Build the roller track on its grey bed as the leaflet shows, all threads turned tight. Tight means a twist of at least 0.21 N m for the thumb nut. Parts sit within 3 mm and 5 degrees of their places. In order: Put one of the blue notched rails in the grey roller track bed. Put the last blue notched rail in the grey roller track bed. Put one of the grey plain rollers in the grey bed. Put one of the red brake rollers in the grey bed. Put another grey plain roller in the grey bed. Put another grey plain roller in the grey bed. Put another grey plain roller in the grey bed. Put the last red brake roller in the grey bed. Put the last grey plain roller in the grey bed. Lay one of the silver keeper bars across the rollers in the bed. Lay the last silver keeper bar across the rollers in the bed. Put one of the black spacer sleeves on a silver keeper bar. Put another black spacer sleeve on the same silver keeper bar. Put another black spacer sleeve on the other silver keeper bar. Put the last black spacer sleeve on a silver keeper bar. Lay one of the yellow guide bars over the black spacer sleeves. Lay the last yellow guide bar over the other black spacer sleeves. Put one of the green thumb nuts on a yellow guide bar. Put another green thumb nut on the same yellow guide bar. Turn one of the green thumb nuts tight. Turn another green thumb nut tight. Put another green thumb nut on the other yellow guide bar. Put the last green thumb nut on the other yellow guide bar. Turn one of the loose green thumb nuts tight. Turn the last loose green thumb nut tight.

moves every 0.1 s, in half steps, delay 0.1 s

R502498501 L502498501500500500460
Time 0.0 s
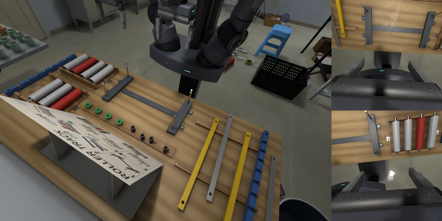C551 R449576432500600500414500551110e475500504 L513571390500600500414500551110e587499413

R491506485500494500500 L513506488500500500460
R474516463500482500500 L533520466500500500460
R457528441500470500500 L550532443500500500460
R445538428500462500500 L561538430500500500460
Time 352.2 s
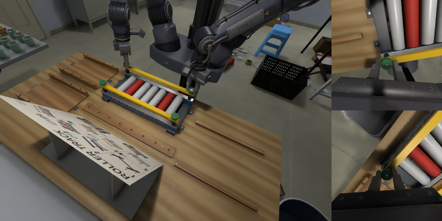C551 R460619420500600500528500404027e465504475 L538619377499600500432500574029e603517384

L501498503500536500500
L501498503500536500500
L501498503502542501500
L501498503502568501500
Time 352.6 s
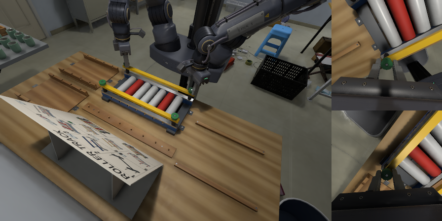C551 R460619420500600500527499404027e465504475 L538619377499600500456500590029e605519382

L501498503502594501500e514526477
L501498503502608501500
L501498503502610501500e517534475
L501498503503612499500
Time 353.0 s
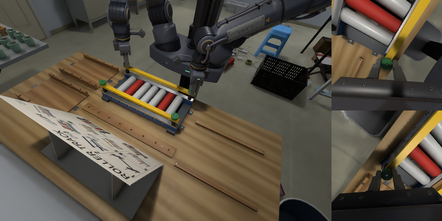C551 R460619420500600500527499404027e465504475 L538619377500600500518500598029e607523379

L501498503501612498500
L501498503501610498500e512534477
L501498503501610498500
L501498503501612498500
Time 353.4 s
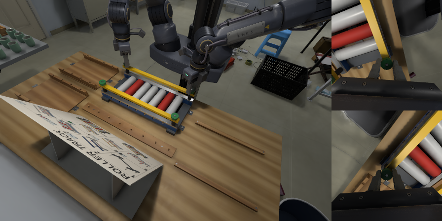C551 R460619420500600500527500404027e465504475 L538619377500600500584500553029e610530374

L501498503501606498500e510536476
L501498503500486500500
hold
hold
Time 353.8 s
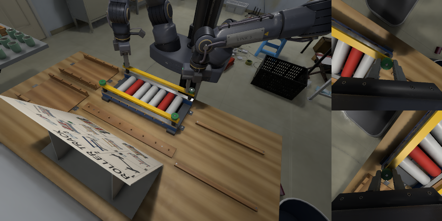C551 R460619420500600500527500404027e465504475 L538619377500600500600500509029e611534371

hold
hold
L501498503500526500500
L501498503500550500500
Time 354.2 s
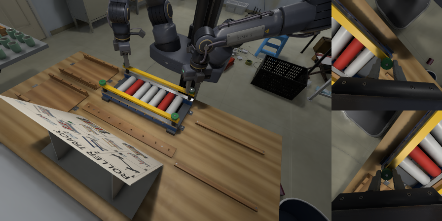C551 R460619420500600500527500404027e465504475 L538619377500600500598500521029e611533372

L501498503500538500500
hold
L501498503500504500500
hold
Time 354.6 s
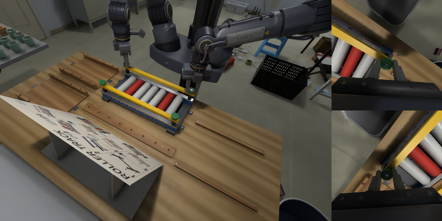C551 R460619420500600500527500404027e465504475 L538619377500600500600500499029e612534371

L501498503500504500500
L501498503500514500500
L499498502500522500500
L499498502500518500500
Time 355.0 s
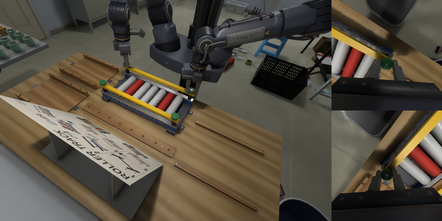C551 R460619420500600500527500404027e465504475 L538619377500600500600500493029e612535371

hold
hold
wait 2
R501498503500500500515 L501498503500502500513
hold
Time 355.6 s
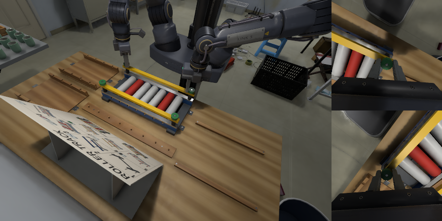C551 R460619420500600500527500404027e465504475 L538619377500600500599500488029e612535371

hold
hold
hold
hold
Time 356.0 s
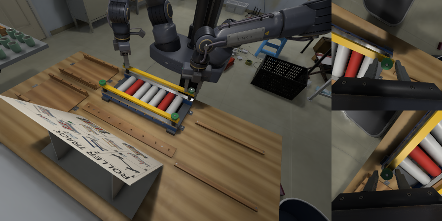C551 R460619420500600500527500404042e465504475 L538619377500600500599500487042e612535371

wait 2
R498478504 L502478501
R497456507 L506456500
R490438520 L521438502e529472534
R481432529 L534432501e542470545
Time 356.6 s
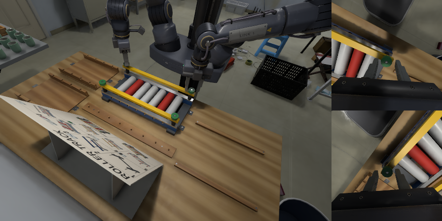C551 R460614421500600500527500404042e466503479 L539614377500600500599500487042e613532373

R477430534 L540430502e545468553
R477438534 L540436502
R482452527 L532452502
R491468518 L522468500
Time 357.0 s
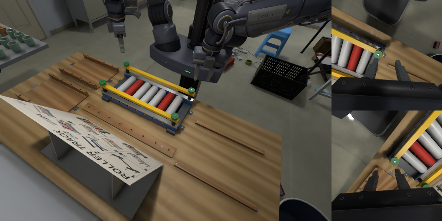C551 R455600427500600499527499404042e471501493 L547600377500600500599500487042e623526384

R494482508 L511484500
L504494502
hold
hold
